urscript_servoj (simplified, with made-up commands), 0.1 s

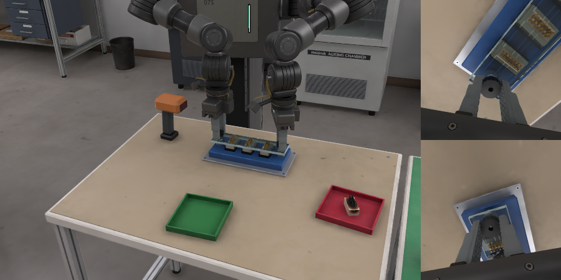R joints 106 -8 -115 79 -66 21 106, 529 27 72, 0 0 -100, -95 32 0, 25. L joints 107 22 -120 90 -66 17 -102, 574 215 70, 0 0 -100, -98 -21 0, 25. Torso joints 620. Camera 1684 246 744, -84 -18 -51, -18 98 -5
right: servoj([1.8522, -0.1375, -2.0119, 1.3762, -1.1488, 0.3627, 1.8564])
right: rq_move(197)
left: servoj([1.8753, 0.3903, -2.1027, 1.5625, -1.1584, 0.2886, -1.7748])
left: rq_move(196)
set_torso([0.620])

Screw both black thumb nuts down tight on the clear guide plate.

right: servoj([1.8494, -0.1371, -2.0082, 1.3736, -1.1535, 0.3606, 1.8792])
right: rq_move(160)
left: servoj([1.8771, 0.3887, -2.1077, 1.5619, -1.1541, 0.2910, -1.8087])
left: rq_move(159)
